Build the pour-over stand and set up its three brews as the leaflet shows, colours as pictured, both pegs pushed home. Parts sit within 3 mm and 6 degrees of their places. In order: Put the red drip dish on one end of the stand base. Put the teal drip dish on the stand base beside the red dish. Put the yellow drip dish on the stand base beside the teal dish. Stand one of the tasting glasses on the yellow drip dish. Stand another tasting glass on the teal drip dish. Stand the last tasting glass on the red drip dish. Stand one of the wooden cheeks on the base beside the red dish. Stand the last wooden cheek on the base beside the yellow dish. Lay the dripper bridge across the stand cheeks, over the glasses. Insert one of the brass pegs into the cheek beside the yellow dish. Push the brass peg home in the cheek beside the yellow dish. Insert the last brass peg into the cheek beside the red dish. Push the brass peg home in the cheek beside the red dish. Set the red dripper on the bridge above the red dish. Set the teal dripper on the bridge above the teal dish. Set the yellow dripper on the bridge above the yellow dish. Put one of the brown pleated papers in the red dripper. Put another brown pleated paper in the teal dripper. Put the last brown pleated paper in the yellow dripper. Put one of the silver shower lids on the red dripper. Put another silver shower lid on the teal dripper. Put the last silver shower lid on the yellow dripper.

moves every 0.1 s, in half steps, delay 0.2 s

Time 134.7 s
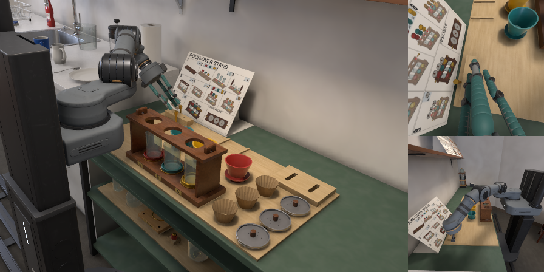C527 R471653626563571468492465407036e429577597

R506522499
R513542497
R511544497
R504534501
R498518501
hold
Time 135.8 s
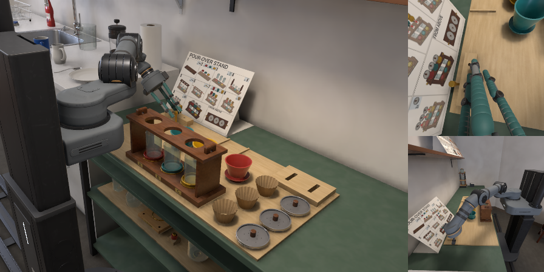C527 R473662626563571468492465407035e430583597

hold
hold
hold
hold
hold
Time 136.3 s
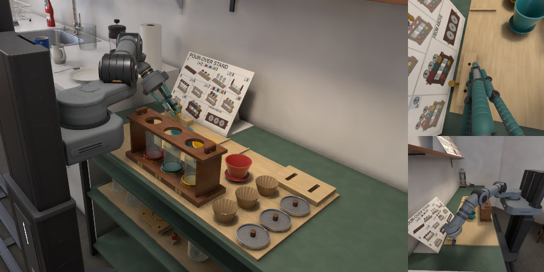C527 R473662626563571469492466406019e430583597

hold
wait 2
R500464500
R501430496
R507412479
R515418456501502504500
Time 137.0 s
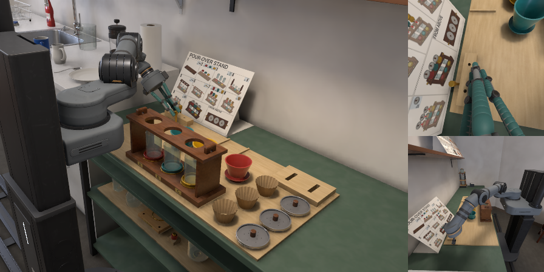C527 R473662626563571469492465406018e430581597

R519442439509504515500
R525466424515506522500e566414407
R529476408518508527500
R529478398518508527500
R528476396516508527500
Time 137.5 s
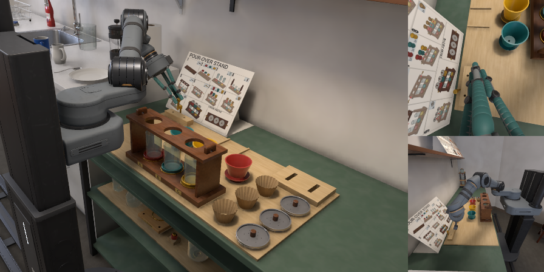C527 R476643617558577473494470405018e440558582

R530476396516506527500
R531476397516506527500
R531476397518506527500
R531476397519506525500
R531476397517506525500
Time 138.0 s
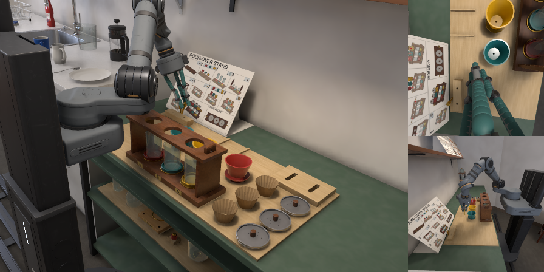C527 R485637590537592485495486401018e457537548

R531476397516506527500
R531476398516506527500
R533474397517506525500
R533474397517506525500
R533476397519506525500
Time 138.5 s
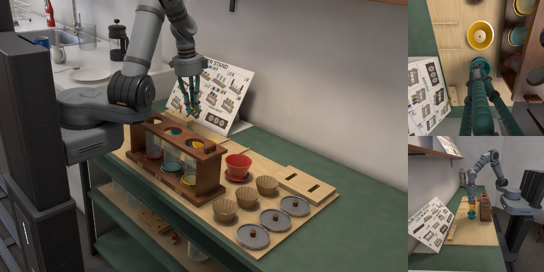C527 R494630559512599501491502400018e466524514

R531476397517506525500
R532476395517506525500
R531476397517504525500
R531476397517504525500
R531476397517504525500
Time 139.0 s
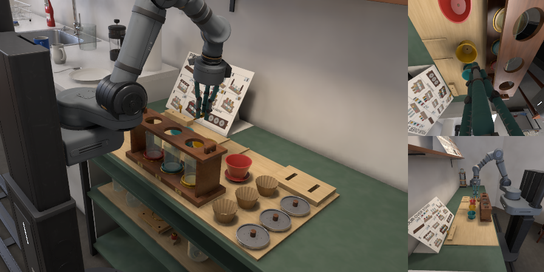C527 R503623532490598518483516403018e471521488

R531476398517504525500
R531476398517504525500e551534434
R531476398517504525500
R530476396519504525500
R527480406519504525500
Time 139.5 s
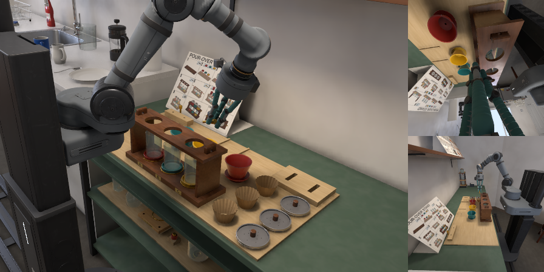C527 R512616505469588535474527407018e482526470

R524488417518504527500
R522510425513502522500
R521536431509502515500
R513562456
R505574479
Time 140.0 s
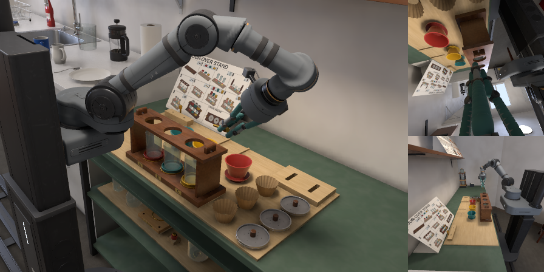C527 R520611480453572551463536415018e499541454

R501560496498498501500
R500538500
R502522499
R500512498
R500506500
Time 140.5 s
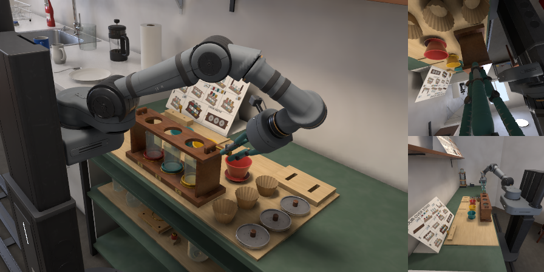C527 R522625474450569553461536415018e506553449

hold
hold
hold
R498502501499500498500
R495504503499502498500
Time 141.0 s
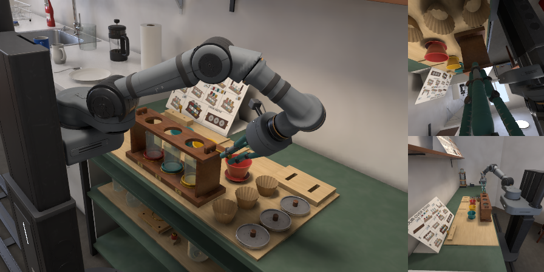C527 R522628474451570552461536415018e506553449

R493506502497502497500
R493506502497502497500
R493506504497502497500e486492499
R493504504497502497500
R491504504
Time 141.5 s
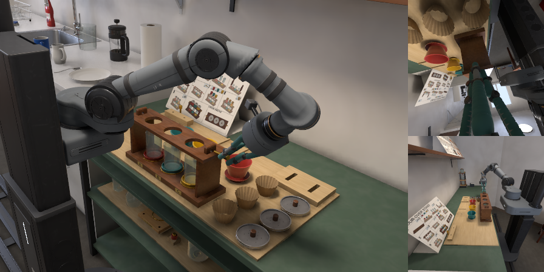C527 R521629474453572551461535415018e504550449

R492502506499500498500
R494502507
R494502507
R492502506500500500500
R492500508
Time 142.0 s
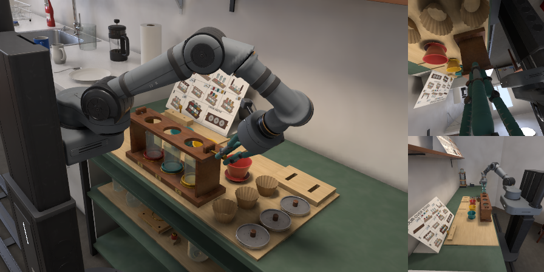C527 R518630476455574550461534415018e501548450

R492500508502500500500
R494500509501500502500
R494500507501500502500
R494500507501500502500
R494500507
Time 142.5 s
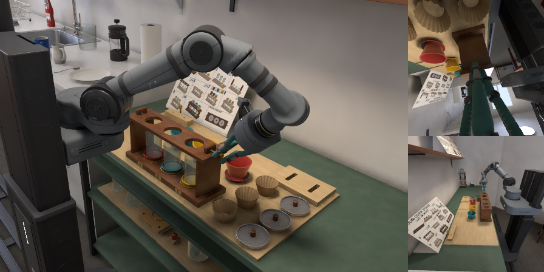C527 R516630478454573551460534415018e500547450

hold
hold
hold
hold
hold
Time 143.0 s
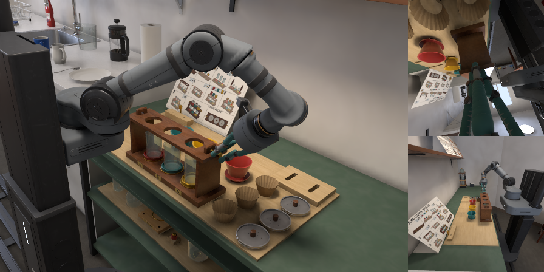C527 R515630479453572551460535415018e500547451

R500500500500500500512
hold
hold
hold
hold
hold
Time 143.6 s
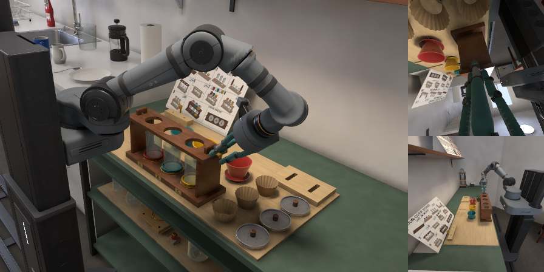C527 R515630479453572551460535415028e500547451

R503494495
R512482486
R511478488
R500486500
R491494512
R488498516
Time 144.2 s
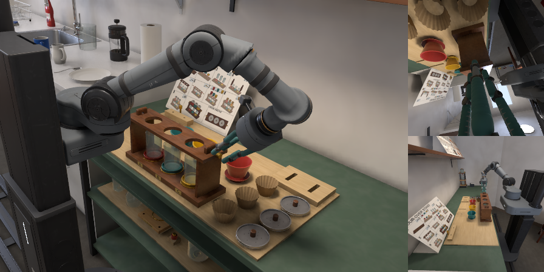C527 R517627477454572551460535415030e501547450

R486500515
R486500515
R491500512
hold
R500500502
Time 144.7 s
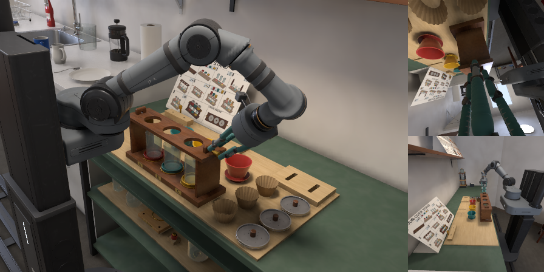C527 R514626481453572551460535415030e498544452

R502500500
R505500495
R511500488
R512500484
R509502488
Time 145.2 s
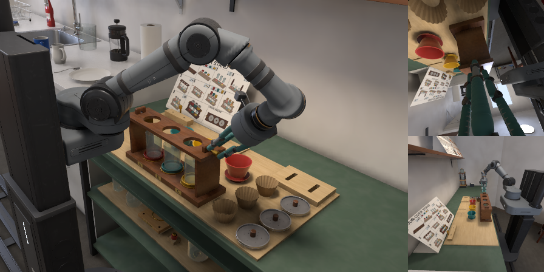C527 R514626481453572551460535415030e499544452

R505500495
R502500499
hold
hold
R505468495
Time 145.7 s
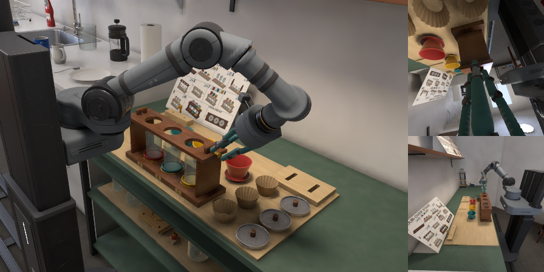C527 R516626479453572551460535415030e500546451

R507438496500500498505
R500442516499496494500
R489466545499490487500
R482494576496486481500
R479512594496482474500e452458554
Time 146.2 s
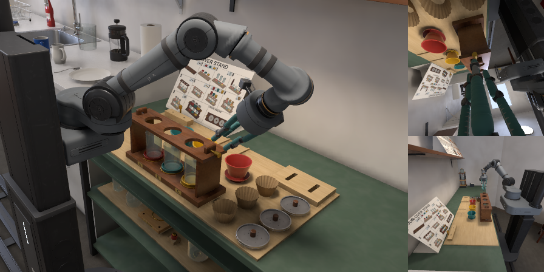C527 R517616480455574550463536414035e497541452

R475518601496480472500
R476518599497482470500
R477520602497482470500
R477520603497480470500
R476518605497480468500
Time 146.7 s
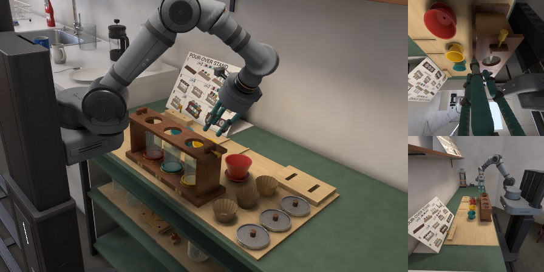C527 R511619503465584542485539409035e485530467

R477518603497482468500
R475518603497482470500
R477518603497480470500
R477518603497480470500
R476520605497480470500
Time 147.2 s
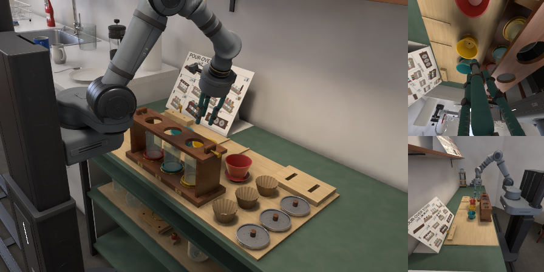C527 R503625530483592534512536407035e474523482

R476518605497480468500
R476518605497480468500e480510567
R474518605497480470500
R474518605497482470500
R476518607497480470500
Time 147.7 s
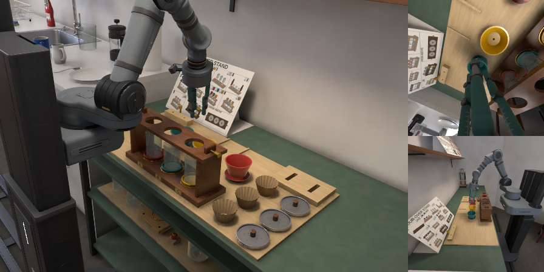C527 R496631560505596529540524412035e468523499

R474518607497480470500
R474518605497480470500
R474518605497480468500
R476518605497480468500
R478518606497480468500
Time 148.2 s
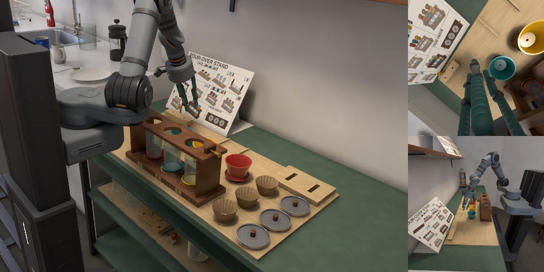C527 R489636588525593528560508420035e462529521

R479516604497480468500
R479516604497480468500
R480518606497482468500
R480518606498482467500
R478516606498480467500
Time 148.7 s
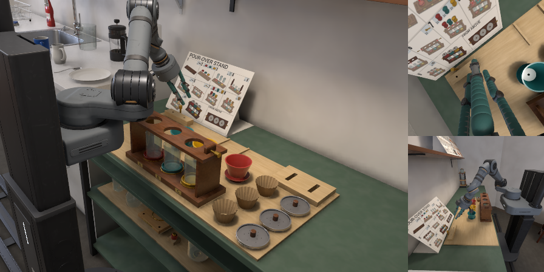C527 R482641616544584531573487433035e452542543

R480518600499480469500
R484526581500484475500
R493534556500490482500
R499534529500494490500
R502528509
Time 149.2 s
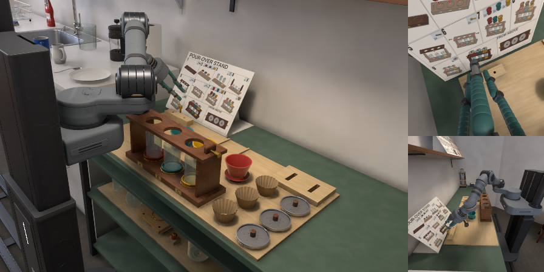C527 R475647641557573538577467446035e442559564

R504518501
R504512499
hold
R502502500
hold
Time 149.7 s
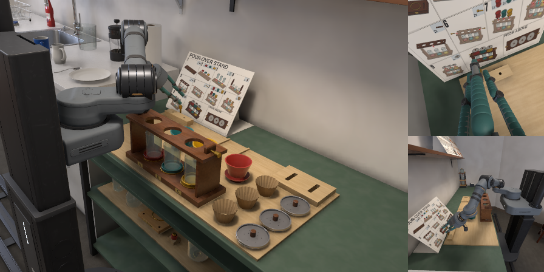C527 R475652643559571539577465447035e440566568

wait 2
R509516496
R515532496
R513536497
R504530499
R500526498
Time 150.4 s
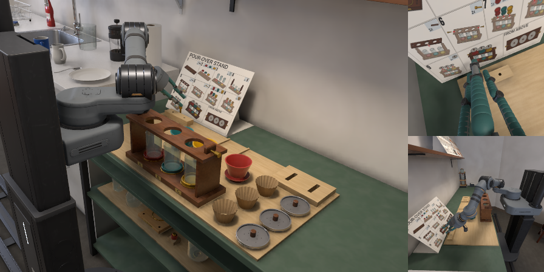C527 R477656643559571539577465447035e441569568

R498520500
R500512500
hold
hold
R498500500500500500473
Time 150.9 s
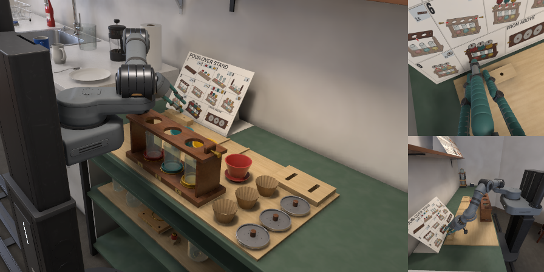C527 R478662643559571539577465447035e441573569

R500502500
hold
hold
hold
hold
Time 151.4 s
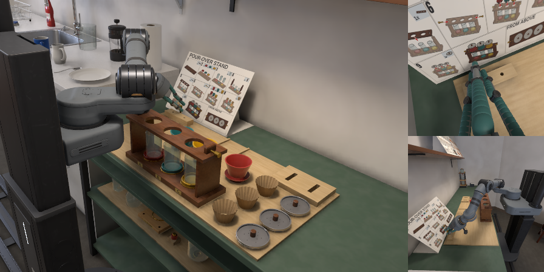C527 R478662643559571539577465447019e442573569

hold
hold
hold
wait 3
R498466500
R497436497
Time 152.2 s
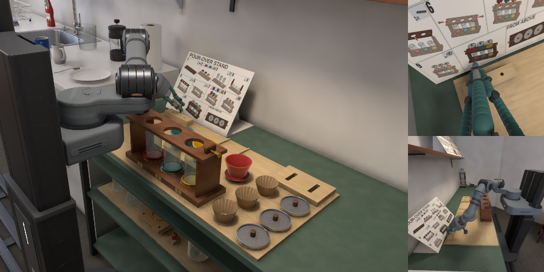C527 R478662643559571539577465447018e442573569

R493434486494496501500
R489454477485490501500
R483472469477484503500
R477478461472480504500e505452481
R474480455470478505500
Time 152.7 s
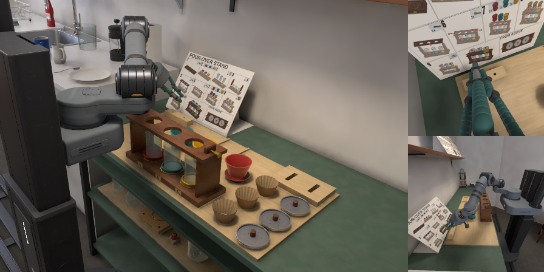C527 R476650640557573538579463451018e442562565

R475478451470478505500
R475480453468478505500
R474480455468478503500
R474480455468478503500
R475480453468478503500
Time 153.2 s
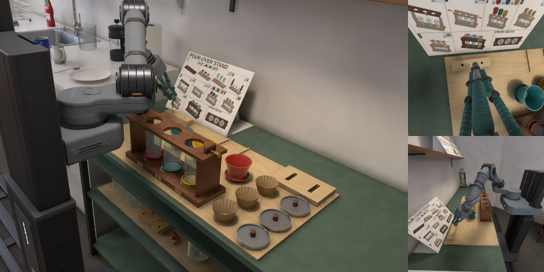C527 R470645628548583528588457479018e443549560

R475480453468478505500
R475480453470476505500
R476480453470478505500
R477478451468478503500
R475478453468478503500
